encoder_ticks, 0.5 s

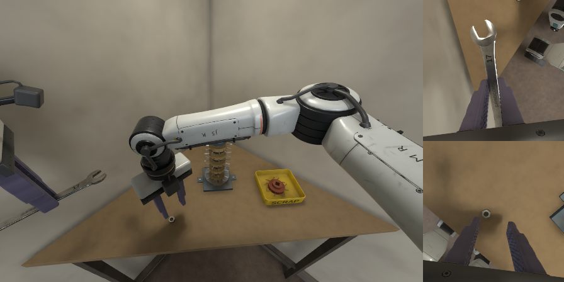R joints 95 1 -99 89 -84 81 53, 394 67 71, 0 -1 -100, 55 -83 0, 47. L joints 138 64 -120 120 114 -93 -1, 360 290 221, 0 0 -100, -80 -60 0, 17. Torso joints 326. Base. Camera 155 -11 506, 76 -11 -64, -14 -99 0
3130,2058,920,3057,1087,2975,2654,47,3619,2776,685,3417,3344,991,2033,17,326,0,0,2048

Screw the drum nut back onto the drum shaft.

3113,2030,909,3041,1072,2958,2674,47,3620,2776,686,3417,3345,991,2033,0,326,0,0,2048
